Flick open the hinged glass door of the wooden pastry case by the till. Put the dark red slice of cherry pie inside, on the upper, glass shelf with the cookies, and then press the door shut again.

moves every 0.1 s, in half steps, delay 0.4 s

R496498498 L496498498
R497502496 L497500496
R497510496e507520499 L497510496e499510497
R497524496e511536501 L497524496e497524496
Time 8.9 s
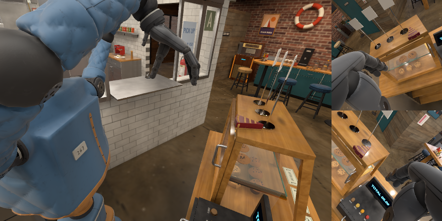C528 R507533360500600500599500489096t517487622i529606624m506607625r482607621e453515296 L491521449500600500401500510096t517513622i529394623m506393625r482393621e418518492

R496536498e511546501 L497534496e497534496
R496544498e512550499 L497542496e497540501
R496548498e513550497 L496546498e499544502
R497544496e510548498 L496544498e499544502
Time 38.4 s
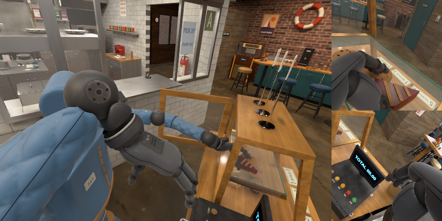C528 R501573301500600500599500489096t517487622i529606623m506607625r482607621e440570252 L609648392555560442426502433096t516509623i528400625m506386622r487460566e497618443

L495504507m500507502
L489498510m500509502
L480490520m500509502
L470482528m500509502
L458476541m500506501
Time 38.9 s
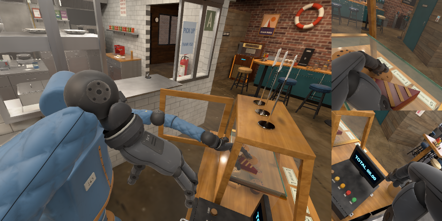C528 R501573301500600500599500489096t517487622i529606623m506607625r482607621e440570252 L609648392555560442426502433096t516510623i529398625m506387623r487460567e497618443

L445476550m500501500e480484579
L433482558e472486588
L425484561e461492592
L422484564e457494588
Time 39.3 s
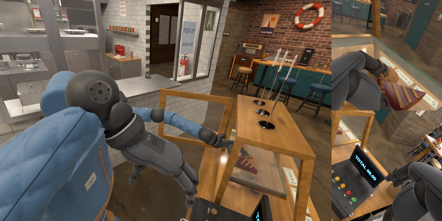C528 R501573301500600500599500489096t517487622i529606623m506607625r482607621e440570252 L604645398554560442426501432096t516510622i529398625m506397625r487460567e495617454

L421480566t500497501i500502500m500502500e449490585
L426472568503500503500t500491501i499507500m500508500
L433460569504502506500t500488501i499510500m500511500
L441450570504502506500i499507499m500511500
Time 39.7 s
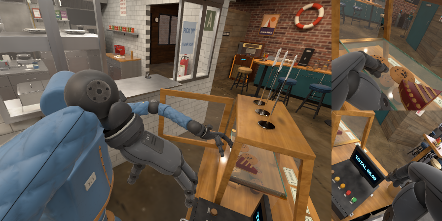C528 R501573301500600500599500489096t517487622i529606623m506607625r482607621e440570252 L589642411554560441427500432096t516510622i529398625m506397625r487459567e486614475

L448442573506502507500i499507499m500512500
L450438574507504510500t500496499i499509500m500512500
L448436573507504510500t500491500i499510500m500512500
L448438573506502507500t500490500i499510500m500512500
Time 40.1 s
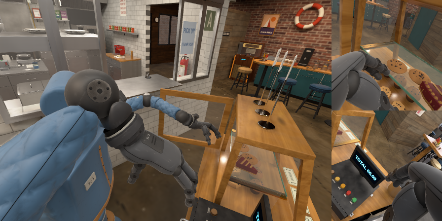C528 R501573302500600500599500489096t517487622i529606623m506607625r482607621e440570252 L574634426552563443426500432073t517498625i528409625m506407625r487459567e474611491

L448442573506502507500t500491500i499510500m500512500
L448444573506504507500t500491500i499512500m500513500
L446442572507504505500t500491500i499512500m500506500
L446444572505504504500t500490499i499507499m500505499
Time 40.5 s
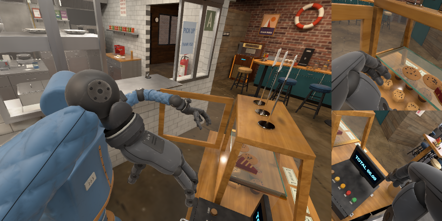C528 R501573302500600500599500489096t517487622i529606623m506607625r482607621e440570252 L563621443547569445425498434053t517490624i527420625m506422625r487460567e461607501

L444444572505504504500t500489499i500504499
L444446573505504504500t500498499i500503499m500504499r500500499
L442448573505504502500t500501500i500501500m500501500r500501500
L442450573505504502500t500497500
